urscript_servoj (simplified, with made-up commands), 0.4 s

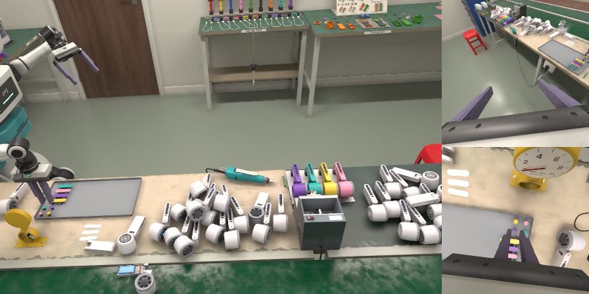R joints 102 77 -96 91 -87 95 -74, 432 -489 811, 0 0 -100, -100 4 0, 22. L joints 108 50 -70 117 89 -78 39, 492 111 1045, 60 -38 -71, -54 -84 0, 128. Torso joints 203. Base. Camera 1134 -1452 1752, -1 79 -61, 100 -4 -6
right: servoj([1.7731, 1.3471, -1.6832, 1.5832, -1.5253, 1.6553, -1.2927])
right: rq_move(211)
left: servoj([1.8828, 0.8774, -1.2206, 2.0435, 1.5474, -1.3668, 0.6801])
left: rq_move(0)
set_torso([0.203])
set_base([0.000, 0.000, 0.0000])

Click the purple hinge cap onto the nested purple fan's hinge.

right: servoj([1.7649, 1.3420, -1.6864, 1.5806, -1.5285, 1.6449, -1.2907])
